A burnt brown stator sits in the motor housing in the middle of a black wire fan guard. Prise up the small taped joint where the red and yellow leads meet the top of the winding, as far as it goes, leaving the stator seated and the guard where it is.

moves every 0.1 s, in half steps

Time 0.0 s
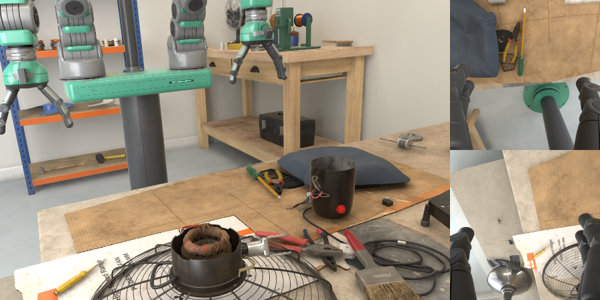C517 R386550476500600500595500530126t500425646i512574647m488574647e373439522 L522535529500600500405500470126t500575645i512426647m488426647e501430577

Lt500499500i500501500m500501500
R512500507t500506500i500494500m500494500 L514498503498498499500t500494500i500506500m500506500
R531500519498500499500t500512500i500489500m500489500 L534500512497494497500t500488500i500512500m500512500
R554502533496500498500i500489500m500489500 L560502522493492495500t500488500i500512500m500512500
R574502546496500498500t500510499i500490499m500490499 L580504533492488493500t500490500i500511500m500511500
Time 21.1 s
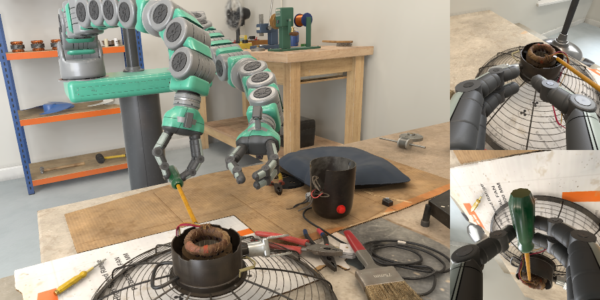C517 R469577452480592465591530528017t500482645i512516647m488516645e445489522 L509571426477538410403500525014t500516645i512485647m488485647e506528547

R505500493
R507500494
hold
hold
hold
R506500500
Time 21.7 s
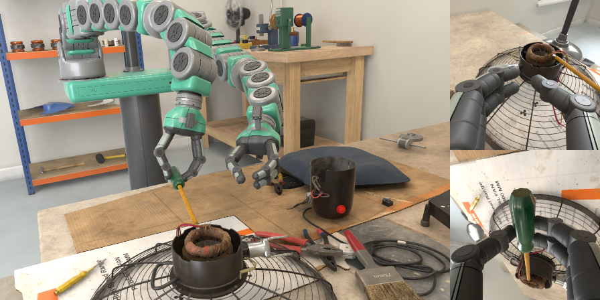C517 R470577452480592465591530528017t500482645i512516647m488516645e446490521 L509571426477538410403500525014t500516645i512485647m488485647e506528547

R508498501503500499500
R507490499511502489500i500476488m500484494
R502482494518504477500
R499476491521504470500
R499476491522504468500
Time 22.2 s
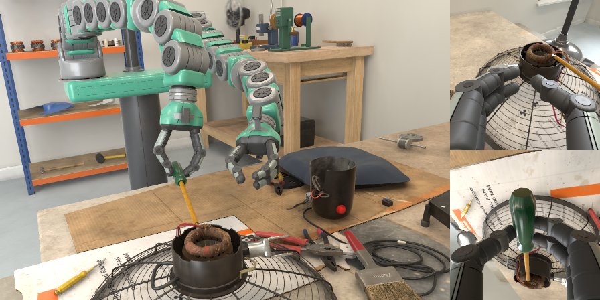C517 R471574451492597475595515528017t500482645i512516647m488516645e440488516 L509571426477538410403500525014t500516645i512485647m488485647e506528547

R499476491523504470500
R499478493522504472500
R500484494515500480500
R501494498506498492500
hold
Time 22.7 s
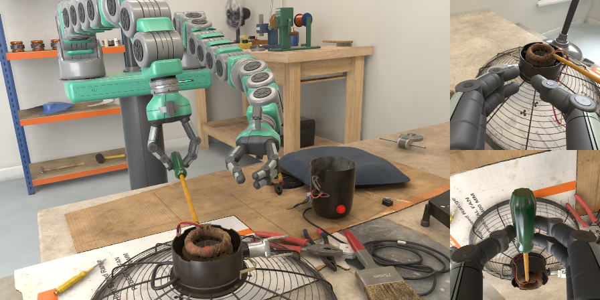C517 R471569450510599488596493525017t500482645i512517647m488515645e429486509 L509571426477538410403500525014t500516645i512485647m488485647e506528547

R502502501
R502504501499498502500
R504510502494498510500
R505516504488496519500
R504520506485494522500
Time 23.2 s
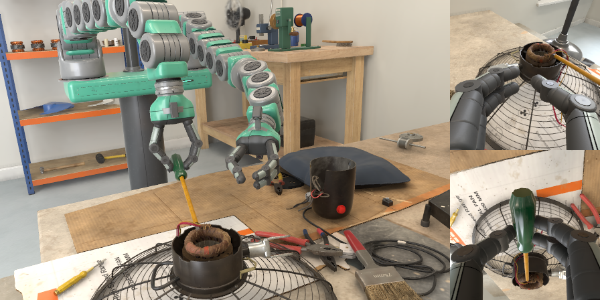C517 R472570450505599485597499526017t500482645i512516647m488515645e433487512 L509571426477538410403500525014t500516645i512485647m488485647e506528547

R504520506484494524500
R505518504481494525500m500485495
R505518504481494525500
R504520506483494525500
R504520506484494524500
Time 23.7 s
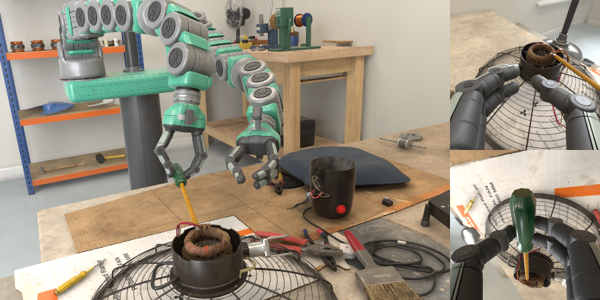C517 R472576451483593468592526528017t500482645i512517647m488516645e445491520 L509571426477538410403500525014t500516645i512485647m488485647e506528547

R506514502489496515500
R507504499498498506500
R502494496507500492500
R500484496515502480500
R499478493518502477500
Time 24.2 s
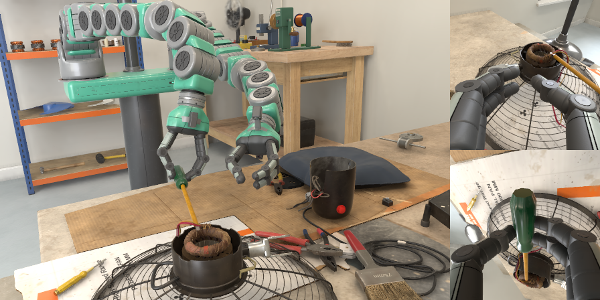C517 R472576451481592467592529528017t500482645i512517647m488515645e445492520 L509571426477538410403500525014t500516645i512485647m488485647e506528547

R500480494519502475500
R500482496519502475500
R495482496519504475500
R498482495519504475500
R498484495518502477500
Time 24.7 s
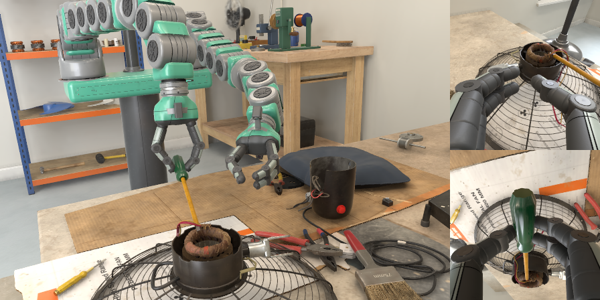C517 R472571450501598482596504526017t500482645i512517647m488515645e434488511 L509571426477538410403500525014t500516645i512485647m488485647e506528547

R499492497513500484500
hold
hold
R502498501500498500500
hold
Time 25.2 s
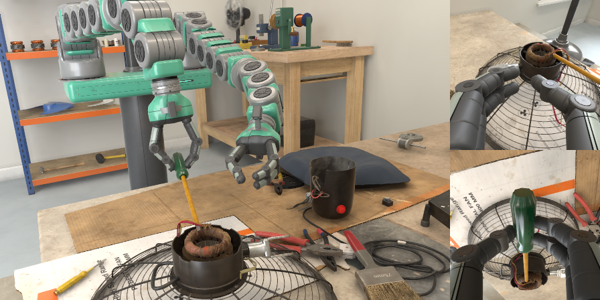C517 R472569450510599488597493525017t500482645i512517647m488515645e430489509 L509571426477538410403500525014t500516645i512485647m488485647e506528547

hold
R499506502498498506500
R500514504489494515500
R502518505485492522500
R501520503484494524500
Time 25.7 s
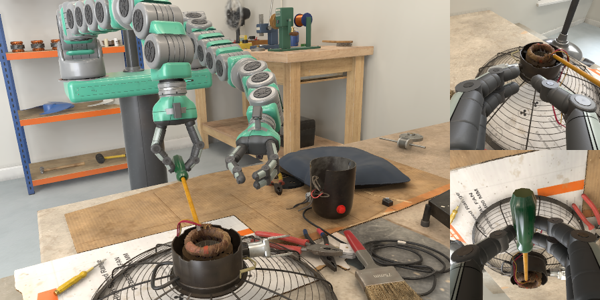C517 R472571450501598482596504528017t500482645i512517647m488515645e435488512 L509571426477538410403500525014t500516645i512485647m488485647e506528547

R498522504486494524500
R500522506486494524500
R498522506486494524500
R500522506484494524500
R503514503488494519500
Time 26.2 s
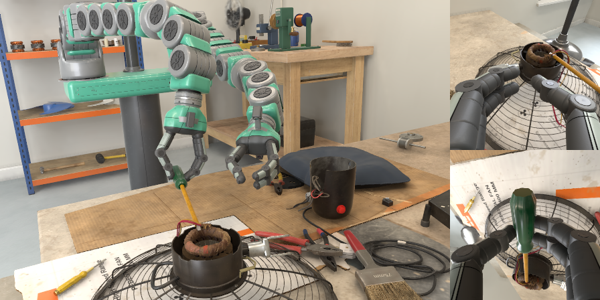C517 R472577451482593468591528529017t500482645i512517647m488515645e446493520 L509571426477538410403500525014t500516645i512485647m488485647e506528547

R511506505
R508498501503500497500i500475487m500486495
R503486497511502485500
R498480495516502476500
R498480495520502473500
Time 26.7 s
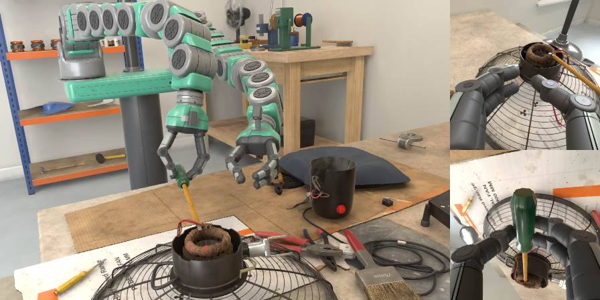C517 R473575451487595471593522530017t500482645i512517647m488515645e444492518 L509571426477538410403500525014t500516645i512485647m488485647e506528547

R500482496520502473500
R498482495520504473500
R498482495520504473500
R496484494518502473500
R497490497513500479500
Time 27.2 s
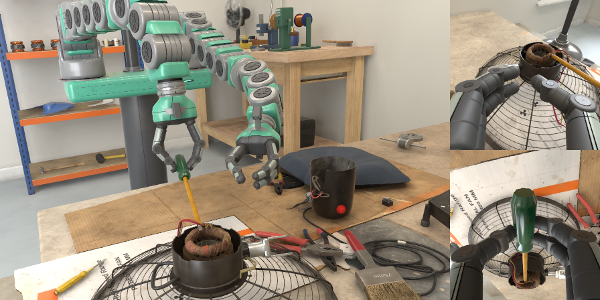C517 R473570450510599486596494527017t500482645i512517647m488515645e431488510 L509571426477538410403500525014t500516645i512485647m488485647e506528547

R498494499508500490500
hold
hold
R503502499499498502500
R502506501494494510500
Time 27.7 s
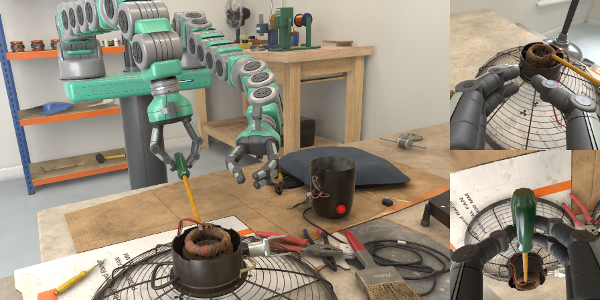C517 R473570450513599489596490526017t500482645i512517647m488515645e429488508 L509571426477538410403500525014t500516645i512485647m488485647e506528547

R502512505488492523500
R504514506486492529500
R504514506485492531500
R502512505485492531500
R502510505486492529500
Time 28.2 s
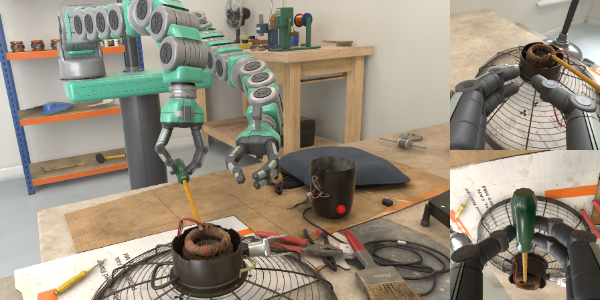C517 R473573451490597477594517531017t500482645i512517647m488515645e442494516 L509571426477538410403500525014t500516645i512485647m488485647e506528547

R500510511491494518500
R500510515495498507500
R499504513
R507498505
R506500502500498500500
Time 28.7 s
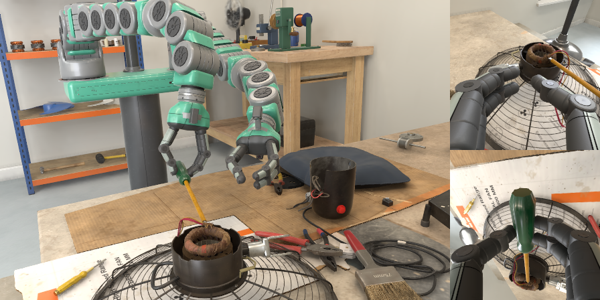C517 R474575453483595472591526531017t500482645i512517647m488516645e446492520 L509571426477538410403500525014t500516645i512485647m488485647e506528547

hold
hold
hold
R499500497
R498500495503500499500
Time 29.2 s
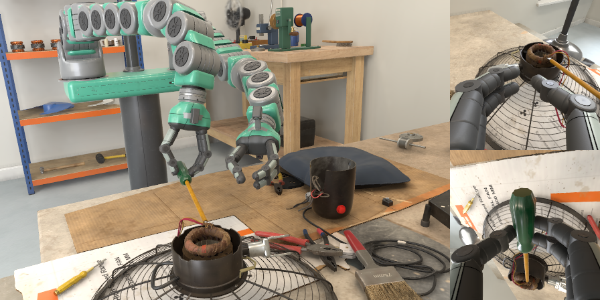C517 R474575453483594472591526532017t500482645i512517647m488516645e446492520 L509571426477538410403500525014t500516645i512485647m488485647e506528547

R497494492507502488500
R496488494514504476500
R494484493519506469500
R496486494520508467500
R496484494519508464500i500474486m500487495
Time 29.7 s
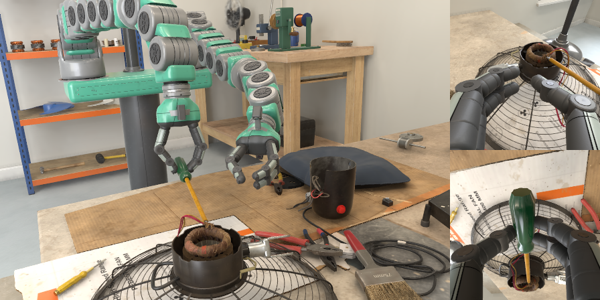C517 R473572452505599484596500528017t500482645i512517647m488516645e435487513 L509571426477538410403500525014t500516645i512485647m488485647e506528547

R496482494519506464500
R495482491519506464500
R496486494519506469500
R497492497513504479500
hold
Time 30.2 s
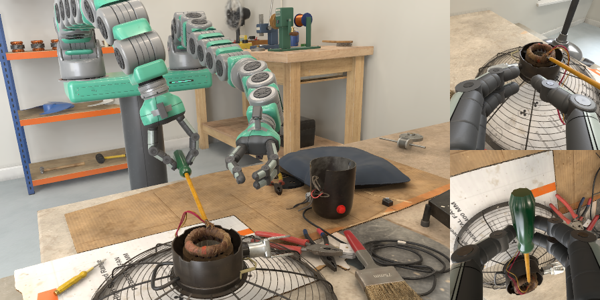C517 R473569451527596496594474522017t500482645i512516647m488516645e421484505 L509571426477538410403500525014t500516645i512485647m488485647e506528547

hold
hold
R496502500496494509500
R492504499492488520500
R492504499490486524500
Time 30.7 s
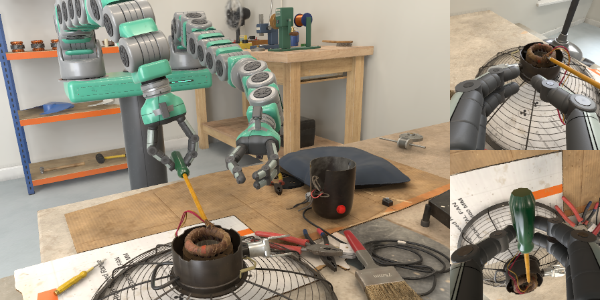C517 R472569451520598494594483528017t500482645i512516647m488516645e423485506 L509571426477538410403500525014t500516645i512485647m488485647e506528547

R490504498488486523500
R488504497488486525500
R490504498488486525500
R490506498488486525500
R490506498488486525500
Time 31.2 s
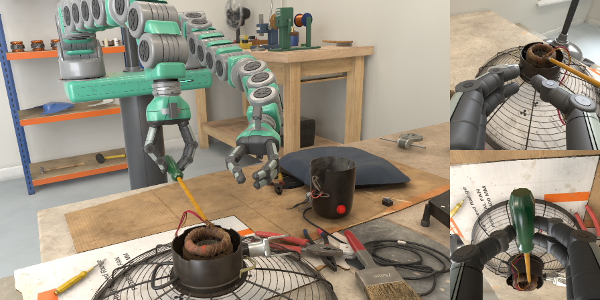C517 R468571450499599483591507540017t500482645i512516646m488516645e432486511 L509571426477538410403500525014t500516645i512485647m488485647e506528547

R489506500488488525500
R488506497486486523500
R478504491490480520500
R462500482493476517500
R455498477494472515500
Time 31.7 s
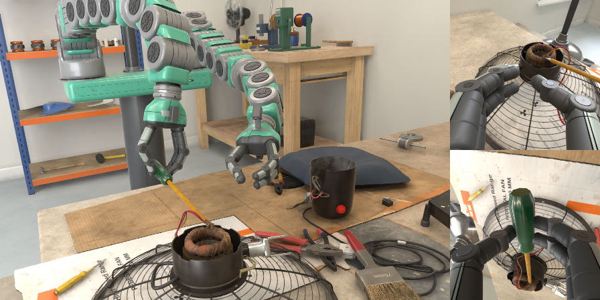C517 R461572447486595472580527553017t500482645i512516646m488516645e436485515 L509571426477538410403500525014t500516645i512485647m488485647e506528547

R460496475494472515500t500519492i500478489m500491498
R460498475494472515500t500517494i500480490m500493499
R461498473492472514500
R465496470492470514500t500517493
R465496469492470514500t500519492i500479489m500491497
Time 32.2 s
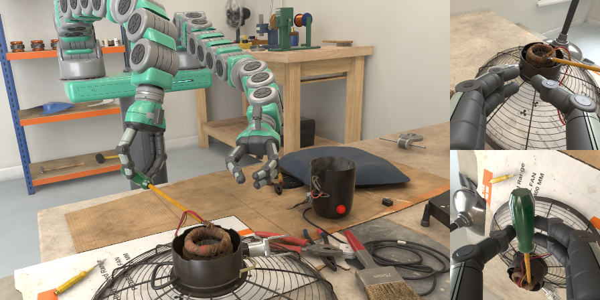C517 R452571440483591462561540569018t500481646i512516647m488516646e431481515 L509571426477538410403500525014t500516645i512485647m488485647e506528547

R466498467490472513500t500521490i500477488m500489496
R467498465489472511500t500524489i500475487m500488496
R469498464489472511500t500525488i500474486m500487495
R471500466489472511500t500522490i500476487m500489496
R474496463489470511500t500524488i500474486m500487495
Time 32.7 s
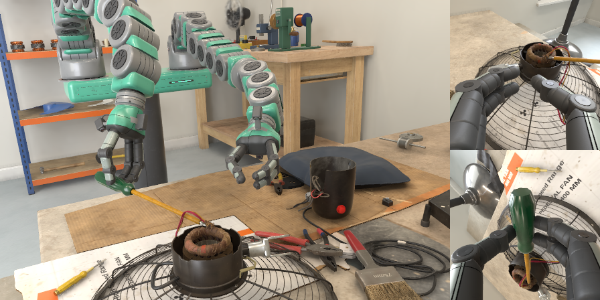C517 R443570430486584448534553577017t500482645i512516646m488516645e425480514 L509571426477538410403500525014t500516645i512485647m488485647e506528547

R474496459487470510500m500487496
R475498460487472510500
R479498461488472508500
R488496476491482505500
hold
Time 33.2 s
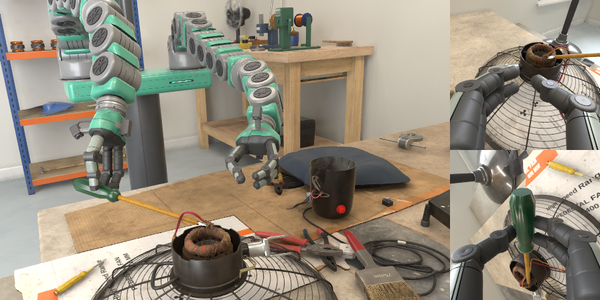C517 R438570421493578438514562577017t500482645i512517646m488516645e418481511 L509571426477538410403500525014t500516645i512485647m488485647e506528547

hold
hold
R502500494
R504500491
R507498492498500504500
R510492496497498507500
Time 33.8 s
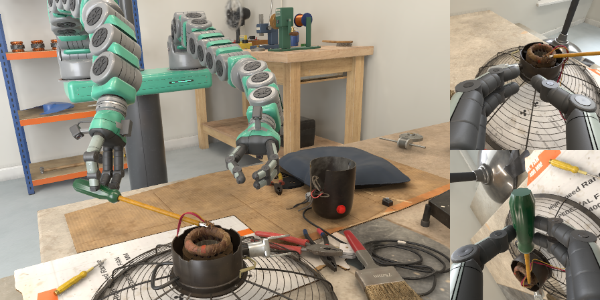C517 R439569419493578437513563577017t500482645i512517646m488516645e419482511 L509571426477538410403500525014t500516645i512485647m488485647e506528547

R515474495497498518500
R519458495499496530500
R524452495499496534500
R525450493497496533500
R527452492497494533500
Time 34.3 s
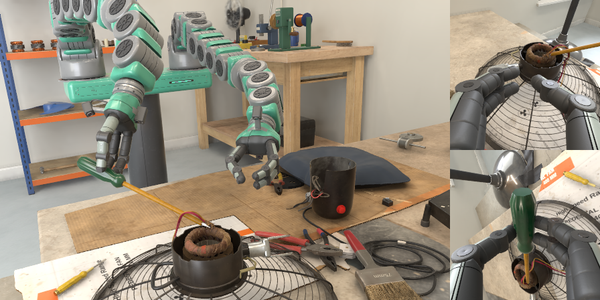C517 R443560418480574436498565576017t500482645i512517646m488516645e427485513 L509571426477538410403500525014t500516645i512485647m488485647e506528547

R527454492500494532500
R518474494500496522500
R508490497
hold
hold
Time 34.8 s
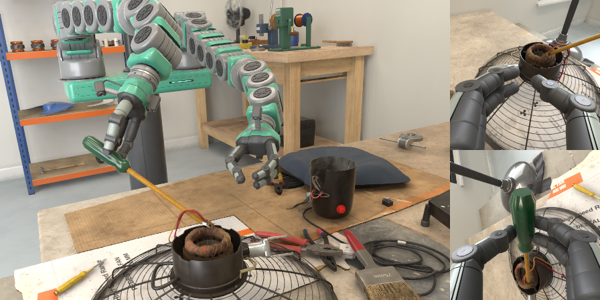C517 R447552417470569434484564575017t500482645i512517646m488516645e434490514 L509571426477538410403500525014t500516645i512485647m488485647e506528547

hold
hold
hold
hold
hold
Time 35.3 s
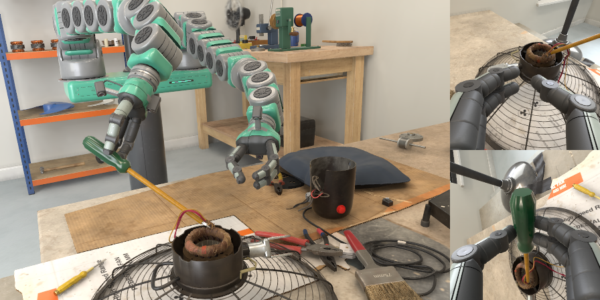C517 R447552417470569434484564575017t500482645i512517646m488516645e434490514 L509571426477538410403500525014t500516645i512485647m488485647e506528547

R488522504500500489500
R476538505498502480500
R478528502498498484500
R491510496502492494500
R502490494502492505500
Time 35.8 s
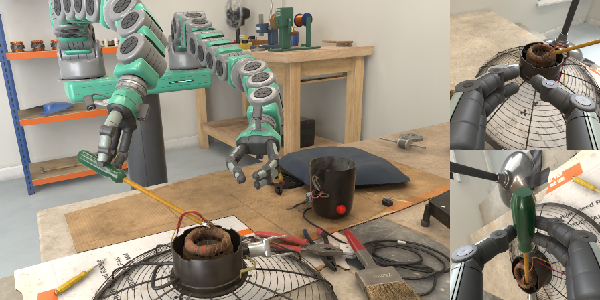C517 R444557417478571433489567574017t500482645i512517647m488516645e427485513 L509571426477538410403500525014t500516645i512485647m488485647e506528547

R513478495498494514500 L500500500
R519474495497496518500
R518474494498496521500 L500500500
R523472492495492524500
R527472492493488527500
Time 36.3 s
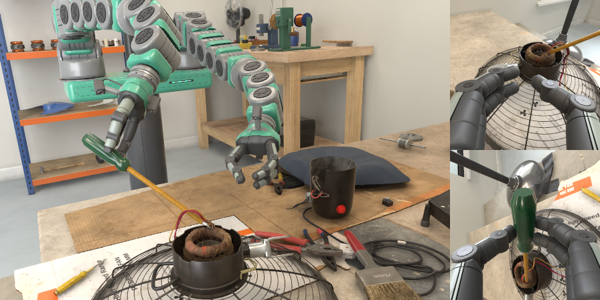C517 R448550415471564429473565570017t500482645i512517647m488516645e433489515 L509571426477538410403500525014t500516645i512485647m488485647e506528547

R528468490491484529500
R530470491490482529500
R531472489492482531500
R530476491493484527500
R521488496495490517500
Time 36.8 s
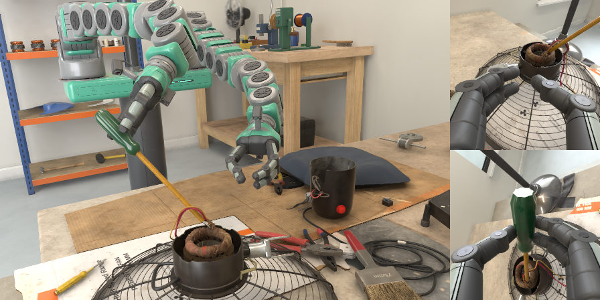C517 R455541412468551420448561560017t500482645i512517646m488516645e441493518 L509571426477538410403500525014t500516645i512485647m488485647e506528547

hold
hold
R503504499
R501506498
R489512500501500492500
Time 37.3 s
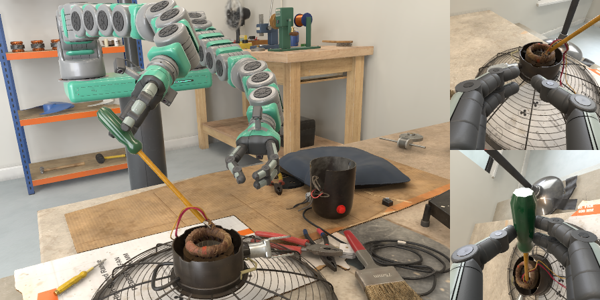C517 R456541412468551420447561559017t500483645i512517646m488516646e442494518 L509571426477538410403500525014t500516645i512485647m488485647e506528547

R477520499502500484500e461472490
R466524499504502480500
R464522498505502478500
R475516498505500483500
R484514498507498488500 L500500500
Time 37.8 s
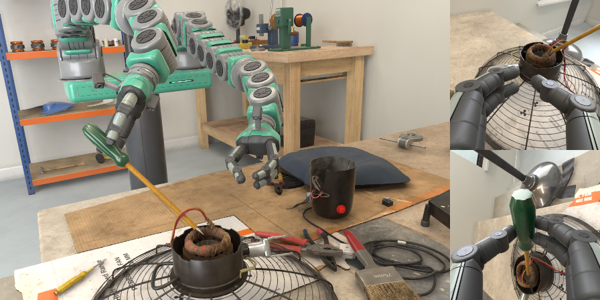C517 R449547412477558422458567562017t500483645i512517646m488516646e432486516 L509571426477538410403500525014t500516645i512485647m488485647e506528547

R494508498
hold
hold
R499500502 L500500500
hold
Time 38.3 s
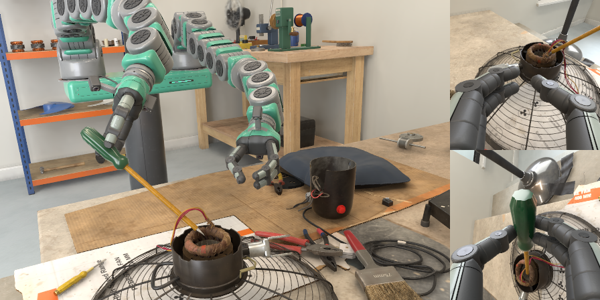C517 R448548411478559422459567562017t500483645i512517646m488516646e431485515 L509571426477538410403500525014t500516645i512485647m488485647e506528547

R500500500
hold
hold
Rt500523490m500486495
hold
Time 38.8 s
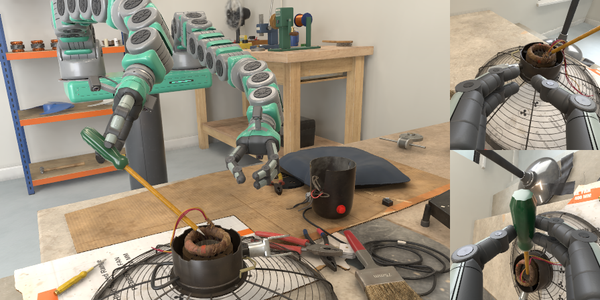C517 R448548411478559422459567562017t500482645i512517646m488516646e431485515 L509571426477538410403500525014t500516645i512485647m488485647e506528547

hold
hold
hold
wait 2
R496486505500498500500
R494474508500496500500
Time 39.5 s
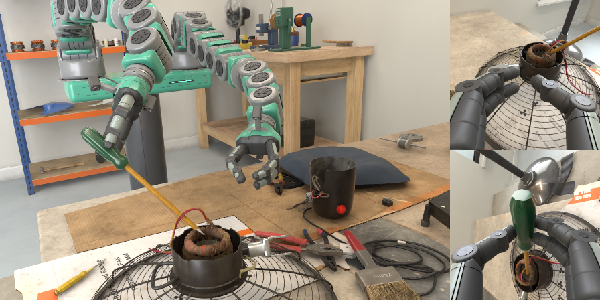C517 R448548411479559422459567562017t500482645i512517646m488516646e430483516 L509571426477538410403500525014t500516645i512485647m488485647e506528547

R501476509499492502500
R510490508498488506500
R508500507498490504500
hold
hold
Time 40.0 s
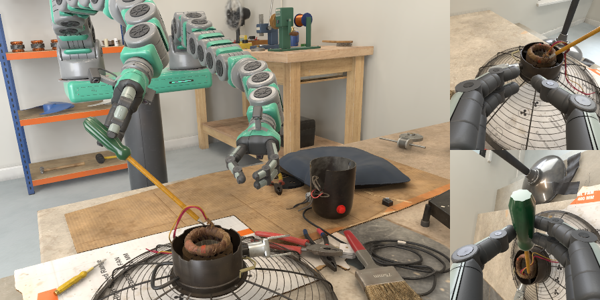C517 R449544414483558420453567558017t500482645i512516646m488515646e429478518 L509571426477538410403500525014t500516645i512485647m488485647e506528547

hold
hold
hold
hold
R500498500498500499500
hold
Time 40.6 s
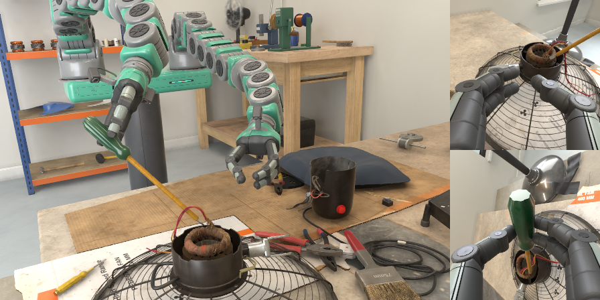C517 R449544414483558420454567558017t500482645i512516646m488515646e429478518 L509571426477538410403500525014t500516645i512485647m488485647e506528547

hold
hold
R500494496496498500500
R499490493494494500500
R499496491494490500500
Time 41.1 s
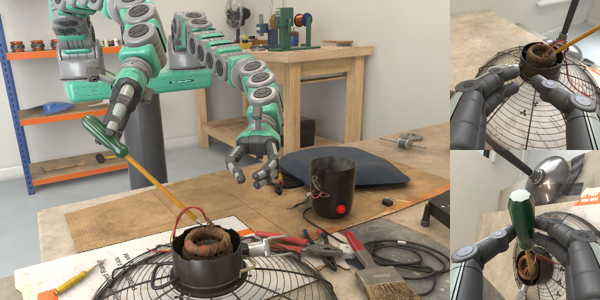C517 R449543413485555418453569555017t500482645i512516646m488515646e428478518 L509571426477538410403500525014t500516645i512485647m488485647e506528547

R503502488494490500500
R501506492496494500500
hold
hold
hold
hold
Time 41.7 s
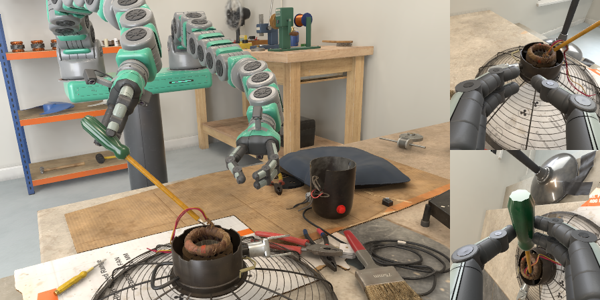C517 R449543411489553416450570551017t500482645i512516646m488515646e426479518 L509571426477538410403500525014t500516645i512485647m488485647e506528547

hold
R502502501
R501502503
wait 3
R504502500500498500500
R508502501500494500500
